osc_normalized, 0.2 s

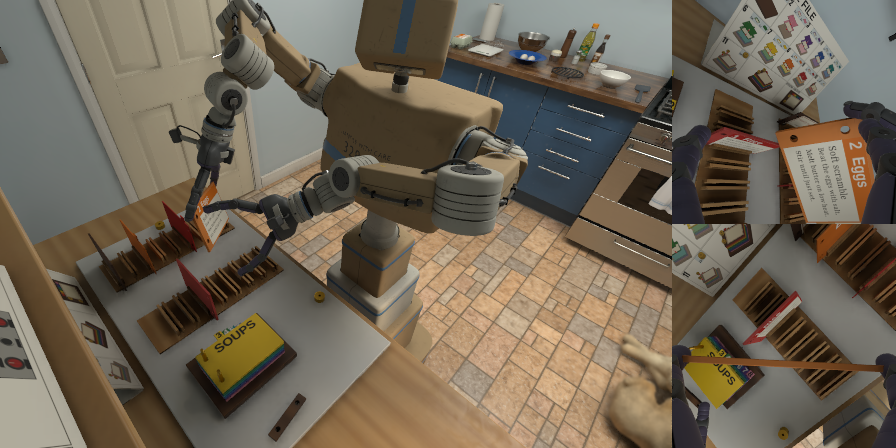R 492 -150 294, 38 -8 -92, -69 -69 -23, 126, tips 0 -84 140, 0 84 140. L 514 -23 274, 76 -51 -40, 0 -62 78, 126, tips 0 72 146, 0 -71 147. Base. Camera 743 479 786, -55 -50 -67, -70 72 4

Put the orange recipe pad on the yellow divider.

[0.046, -0.028, 0.070, 0.118, 0.075, -0.249, -1.00, 0.000, 0.000, 0.000, 0.000, 0.000, 0.000, -0.148, -0.269, 0.030, -0.208, -0.066, 0.039, -0.99, 0.000, 0.000, 0.000, 0.000, 0.000, 0.000, 0.000, 0.000, 0.000]
